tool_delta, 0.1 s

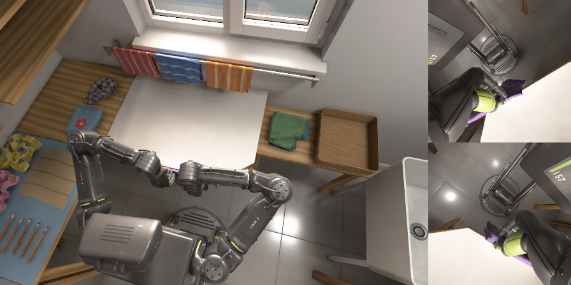R -110 892 204, 14 80 58, -22 60 -77, 0, tips 13 37 125, 20 51 126, 3 49 125, -13 47 122, -28 49 109. L -269 866 239, 14 80 58, 20 -59 78, 0, tips 13 -41 124, 22 -49 125, 2 -48 126, -13 -47 122, -28 -49 109. Base. Camera 1887, -6 92 39, 100 7 0

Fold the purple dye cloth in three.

R500516519497500500500t505529487i500483493m502494497r500500500l500500500 L500484519503500500501t505474488i497515493m502509496r500500500l500500500 B500500500
